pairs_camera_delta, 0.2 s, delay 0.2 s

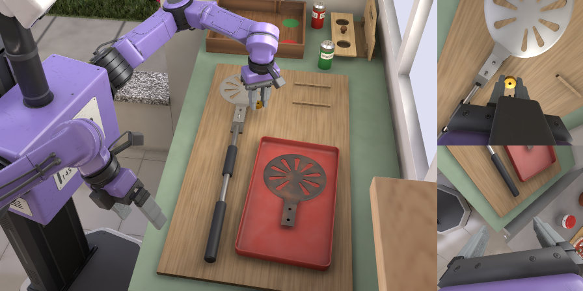R -152 137 972, 43 69 59, 76 8 -65, 94. L 112 -120 1402, 0 71 71, 95 -22 22, 24. Camera 969, -1 -71 -71

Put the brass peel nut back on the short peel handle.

R: position x=+0 y=+0 z=+0 | L: position x=-13 y=+4 z=-4 rotation rx=-0.4 ry=-38.1 rz=-38.2 grip=-24
